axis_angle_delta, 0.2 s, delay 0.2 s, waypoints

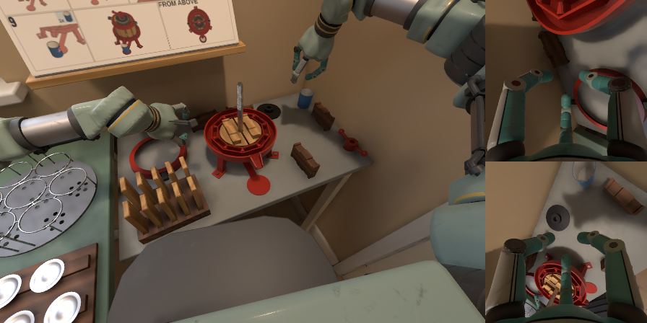R 666 -315 209, 36 7 -93, -91 -19 -37, 41, tips 0 -29 146, 25 14 147, -25 15 147. L 588 86 125, 64 -26 -72, -77 -29 -57, 48, tips 0 32 147, 27 -16 146, -27 -16 147. Base. Head -11 51. Camera 101 -15 523, 61 -12 -78, -19 -98 0

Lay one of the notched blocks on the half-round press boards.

right position: -0.1 0.0 0.1; rotation: -0.79 -0.43 -0.44 0.2; gripper: 4.1; thumb: 0.0 0.0 0.0; index: 0.0 0.1 0.0; middle: 0.0 0.0 0.0
left position: 9.0 -5.4 -4.4; rotation: 0.69 0.44 0.57 3.3; gripper: 4.8; index: 0.0 0.0 0.0; middle: 0.0 -0.1 0.0
base: 0.0 0.0 0.0
